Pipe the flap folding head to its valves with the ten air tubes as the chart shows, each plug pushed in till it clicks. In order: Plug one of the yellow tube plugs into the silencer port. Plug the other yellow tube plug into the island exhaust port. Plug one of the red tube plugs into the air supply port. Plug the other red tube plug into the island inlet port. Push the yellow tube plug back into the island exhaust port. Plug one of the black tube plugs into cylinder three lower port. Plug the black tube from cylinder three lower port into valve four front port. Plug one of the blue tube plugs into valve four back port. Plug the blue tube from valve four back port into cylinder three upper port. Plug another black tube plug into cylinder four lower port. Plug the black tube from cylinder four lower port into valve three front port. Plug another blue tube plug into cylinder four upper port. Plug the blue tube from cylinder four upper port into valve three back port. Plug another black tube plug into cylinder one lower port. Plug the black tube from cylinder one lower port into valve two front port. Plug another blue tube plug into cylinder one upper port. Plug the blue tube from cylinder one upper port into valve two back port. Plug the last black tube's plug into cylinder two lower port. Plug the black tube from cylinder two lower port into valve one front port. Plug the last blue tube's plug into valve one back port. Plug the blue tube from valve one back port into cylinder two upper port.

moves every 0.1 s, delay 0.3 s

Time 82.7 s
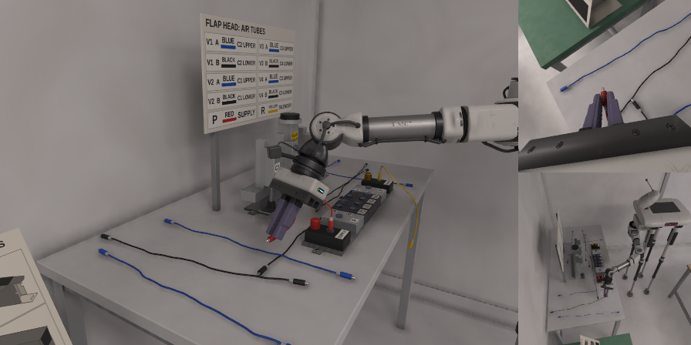C516 R509578413454584470445500584011e626523422

R513487510502517492500
R513488511502517492500
R513489512502517492500
R514489511501517492500
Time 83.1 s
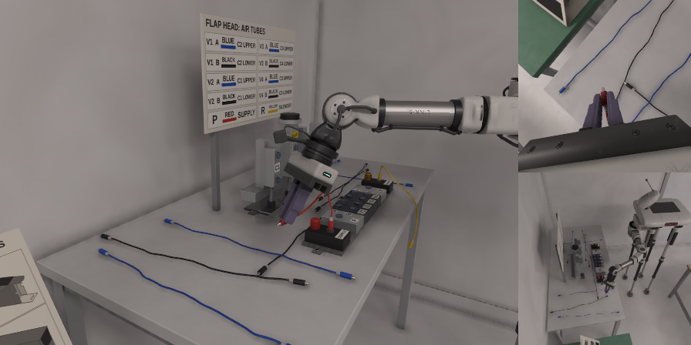C516 R516570417458590488472500596011e631520418

R513490513500517492500
R512491514500517492500
R512493514500517492500
R513494514499517492500
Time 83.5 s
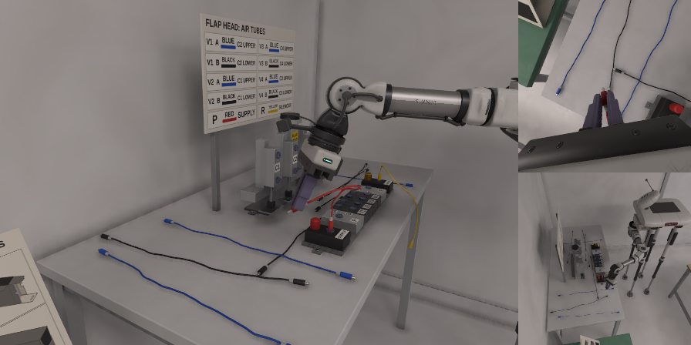C516 R521566421466594498494500600011e631518419

R512495515498517492500
R512495517498517492500
R511496517498517492500
R511497517497517493500
